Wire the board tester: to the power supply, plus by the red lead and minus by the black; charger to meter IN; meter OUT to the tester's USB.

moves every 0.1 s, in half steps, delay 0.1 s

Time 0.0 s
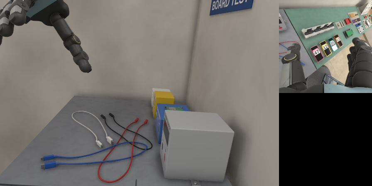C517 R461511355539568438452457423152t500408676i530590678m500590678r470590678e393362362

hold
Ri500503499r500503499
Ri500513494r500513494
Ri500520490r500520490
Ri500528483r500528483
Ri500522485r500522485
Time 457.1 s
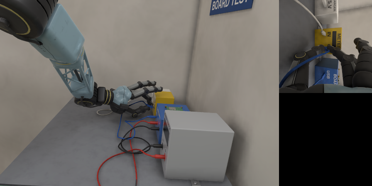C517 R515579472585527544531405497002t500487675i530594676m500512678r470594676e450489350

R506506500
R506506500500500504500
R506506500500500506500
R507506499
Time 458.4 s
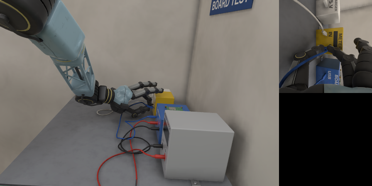C517 R515580472584531545535407497002t500486675i530594676m500512677r470594676e450487350

R509508499
R511510500500500504500
R511510500500502506500
R512510498
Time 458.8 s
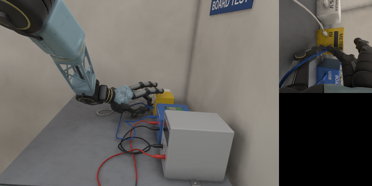C517 R515580472583533545538407497003t500486676i530594676m500512677r470594676e450486350

R512510498500500504500
R512510498
hold
hold
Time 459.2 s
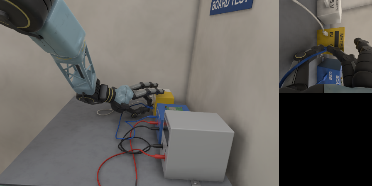C517 R515580472583534545539408497003t500486676i530594676m500512677r470594676e450486350

R512510498499500504500
Rt500520491m500471486
R514512497500502506500
hold
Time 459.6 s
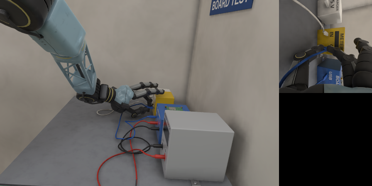C517 R515581472582535545540408498003t500485676i530594676m500512676r470594676e450485350

hold
R516514498500500506500
hold
hold
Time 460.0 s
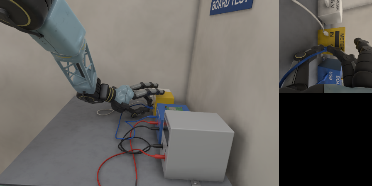C517 R516581471582536544542409498004t500486676i530594676m500513677r470594676e450485350

R504512500
hold
hold
hold
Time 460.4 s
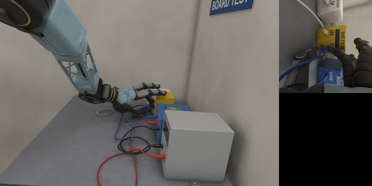C517 R517581471582537544542409497004t500487676i530594676m500514677r470594676e450485349

hold
hold
hold
R502510501
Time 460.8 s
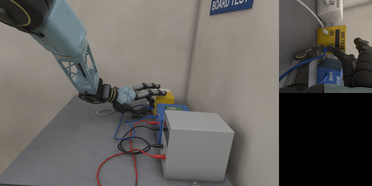C517 R517581471582537544542409497004t500487676i530594676m500514677r470594676e450485350

hold
hold
hold
hold
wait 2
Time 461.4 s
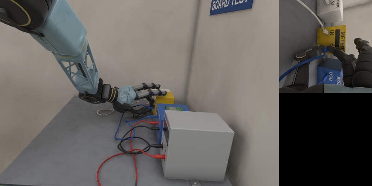C517 R517581471582537544542409497004t500487675i530594676m500514677r470594676e450485350

hold
hold
hold
hold
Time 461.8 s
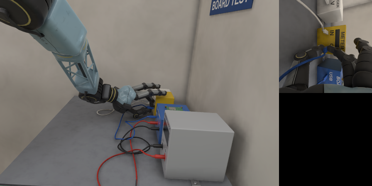C517 R517581471582537544542409497004t500487675i530594676m500514677r470594676e450485350

hold
hold
hold
hold
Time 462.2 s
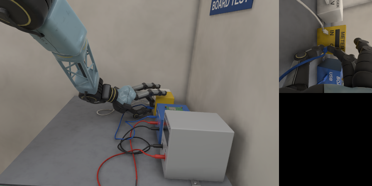C517 R517581471582537544542409497004t500487675i530594676m500514677r470594676e450485350

hold
hold
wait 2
R500508500t500517492m500470486
R500506500t500516492m500472487
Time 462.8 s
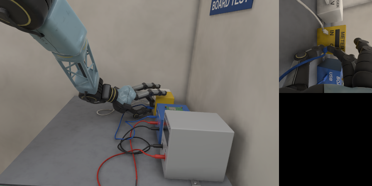C517 R517581471582537544542409497004t500487676i530594676m500514677r470594676e450485349

R500504500500500500500t500515493m500474488
Rt500514493m500475489
Rm500476490
R500504500t500513494
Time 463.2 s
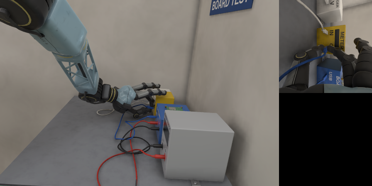C517 R517581471582536544541409497004t500487676i530594676m500514677r470594676e450485350

Rm500477490
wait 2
R500502500500500500500t500510495m500481492
R500500500501500498500t500508496m500483494e499508497
R500500500t500507497m500485495e499508493
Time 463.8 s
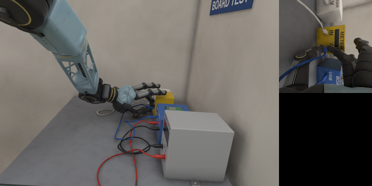C517 R517581471582535544541409497004t500486676i530594676m500513678r470594676e450485349

R500498500t500507497m500487496
R500498500500500500500t500507497m500488496
Rt500507497m500489496
Rm500490496
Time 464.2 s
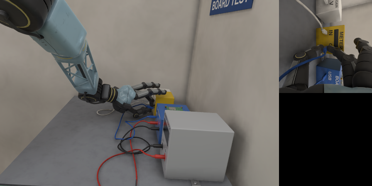C517 R517580471583535544540408497004t500485676i530594676m500513678r470594676e450485349

Rt500506497
Rt500506498
Ri500501500r500501500
Rm500491497
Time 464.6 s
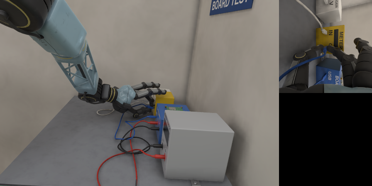C517 R517580471583535544540408497005t500485676i530594676m500513678r470594676e450485349

Ri500502500r500502500
R500500500t500506498i500502499
R500498500i500502499r500502499
Ri500502499m500492497r500502499
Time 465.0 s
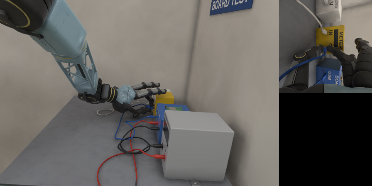C517 R517580471583535544540408497005t500485676i530597675m500513678r470596676e450485349

hold
Ri500502499r500502499
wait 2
R502500501498502499500m500491497
R503502503494506498500i500498501r500498501
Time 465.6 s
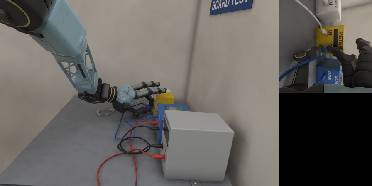C517 R517580471583535544540408497005t500485676i530599674m500513678r470599674e450485349

R502502505493510497500i500497501r500497501
R502504505493510497500i500497502
R502504505493510495500
R503504503493512495500i500498501r500499501
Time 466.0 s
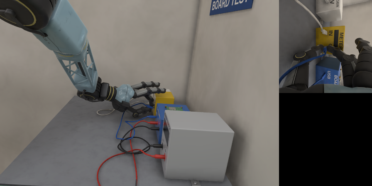C517 R517580472586535537538408500004t500485676i530597675m500512678r470596675e450485355

R502506505493510497500
R503504503494508498500
R502504501496506499500
hold
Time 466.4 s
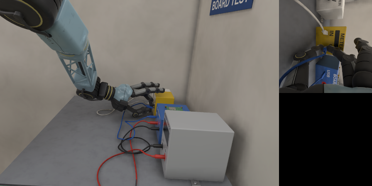C517 R517580472589534530536407501004t500485676i530595676m500512678r470595676e450486360

hold
R504502500502502501500
R504500501504502501500
Ri500502499m500492497r500502499
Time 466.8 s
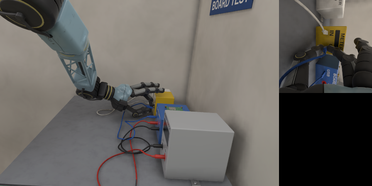C517 R517580472589534529536407500004t500485676i530595676m500512678r470595676e450486360

R503498499504500501500i500503498r500503498
Rt500505498i500504498r500504498
R503498499503502499500i500504498
R502498501r500503499
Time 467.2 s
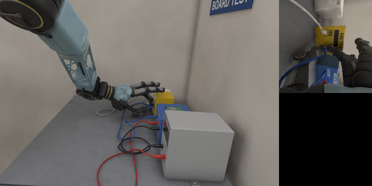C517 R517580472589534530536407498004t500485676i530598675m500512678r470598675e450486360

Ri500503499r500502499
hold
hold
Rm500493498r500501499
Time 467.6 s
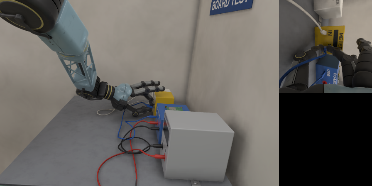C517 R517580472590533529536407498004t500485676i530601673m500512678r470601674e450486360

hold
hold
R502498501i500501499r500502499
Rt500505498i500502499m500494497r500502499
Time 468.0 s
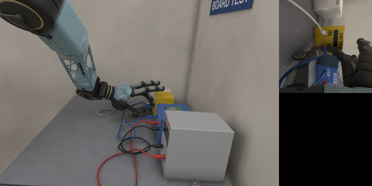C517 R517580472590533529536407498004t500485676i530601673m500512678r470601673e450486360

R500496500497498501500i500503498m500494498r500503499
Ri500503498r500503499
Ri500503498r500502499
Rr500502499
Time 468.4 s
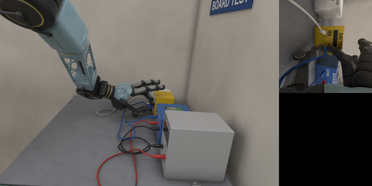C517 R517579472589534530536407499004t500484676i530605671m500512678r470605671e450485360

hold
hold
R500498500t500504499i500502499m500495498r500501499
Rr500501499
R498496499i500502499r500502499
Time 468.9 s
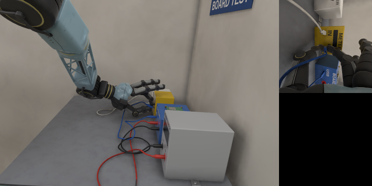C517 R517579472589534530536407499005t500484676i530607670m500512678r470607670e450485360

Ri500502499r500502499
R498496499t500505498
R498498499i500502499r500501499
R498498499
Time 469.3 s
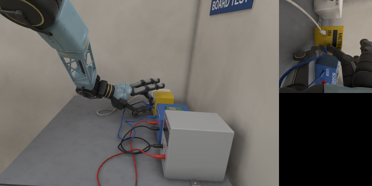C517 R516579472589534530536407499005t500484676i530609669m500512678r470609669e450485360

hold
hold
hold
hold
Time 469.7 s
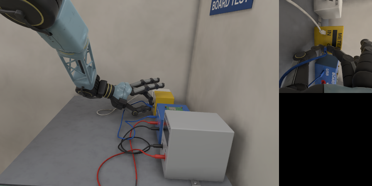C517 R516579472589534530536407499004t500484676i530610668m500512678r470610668e450485360

R490494498496498500500t500506498m500494498e501494492
R480486496493494501500t500508497i500496502m500490496r500496502
R475482497490490503500i500493504r500492504
R476484495487488506500t500508497i500492505r500492505
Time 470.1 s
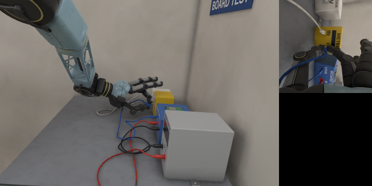C517 R513576472587537532537407505004t500485676i530607670m500512678r470606670e451481358

R479486494484484507500i500492505r500493504
R482488491483484506500i500493504r500493504
R487490489480482507500
R490492487479480509500
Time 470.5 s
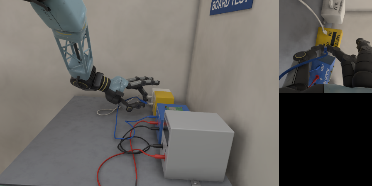C517 R508574470581545537540411522004t500485676i530598675m500512678r470598675e452469356

R494492483479478509500i500498500r500497501
R496496483477476510500e497434490
R498496484475476509500i500498501
R498496484474474511500
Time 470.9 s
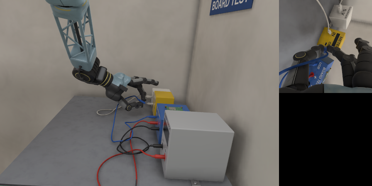C517 R507573467571557542539419543004t500485676i530596676m500512678r470595676e451454354

R498494484474474511500
R496494483472474510500
R495494485472474510500
R494492487472474510500
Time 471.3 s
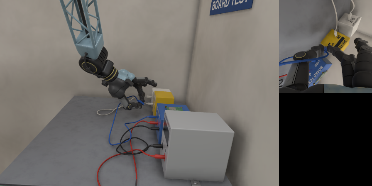C517 R505573464558570542534432566004t500485676i530595677m500512678r470595676e448436361

R493492486472476510500
R490492487472476510500
R489496489474476511500
R491498490475476509500e449440602
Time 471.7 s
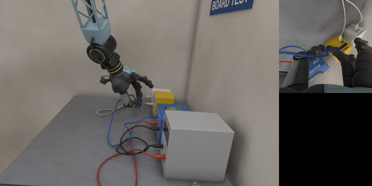C517 R503572461544581538524449583004t500485676i530595677m500512678r470595676e441420377

R493500491477478508500e446454608
R495502491477482508500e442464614
R495504491477482508500e438478617
R494508493477480508500e436490623
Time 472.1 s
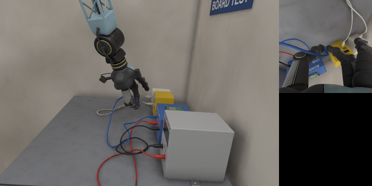C517 R501573458533589531512464592004t500485676i530595677m500512678r470595676e431413398

R495512491476480507500e443506611
R497516492478480506500e450518599
R499520491478482506500e458528584
R500522494481482505500e468534569
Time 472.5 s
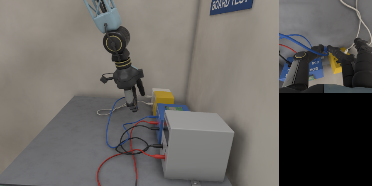C517 R500576456524595520499479598004t500485676i530595677m500512678r470595676e421416418

R499524491481482505500e475536557
R499522491483484506500e480534546
R500520494483488504500e485532537
R500518496486488503500e488528530
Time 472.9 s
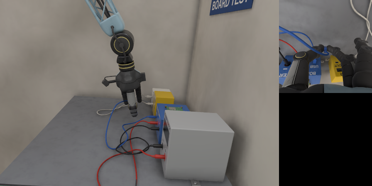C517 R500581454518598511488492599004t500485676i530595677m500512678r470595676e418423428

R500514496490490503500
hold
hold
hold
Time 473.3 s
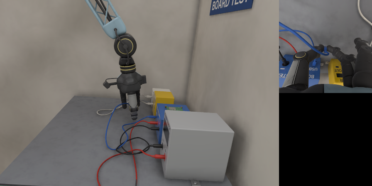C517 R500583454516598507484496599004t500485676i530595677m500512678r470595676e417425430

hold
R500506500498500506500
R500512500496500509500
R502512501496500511500t500506497m500491496
R501510498496500511500i500501499m500492497r500501500
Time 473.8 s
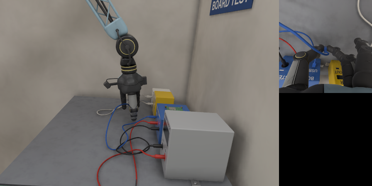C517 R500584454512599506484496599004t500485676i530595677m500512678r470595676e418429431

R496508499t500506498i500502499r500502499
R494506500i500503498r500503499
R494504500t500505498i500503498m500492497r500503498
R494504498i500503498r500503498
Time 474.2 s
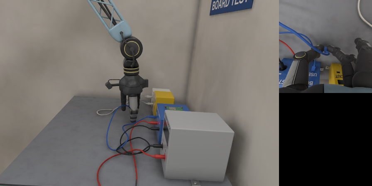C517 R499586454508600504484497599004t500485676i530597675m500512678r470597675e418431431

hold
Ri500503499r500503499
hold
Ri500502499m500493497r500502499
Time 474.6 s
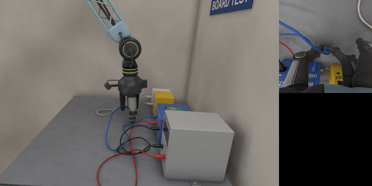C517 R499586453508600504484497599004t500485676i530600673m500512678r470600673e418431431

hold
R498502499
R498504499
R498504499
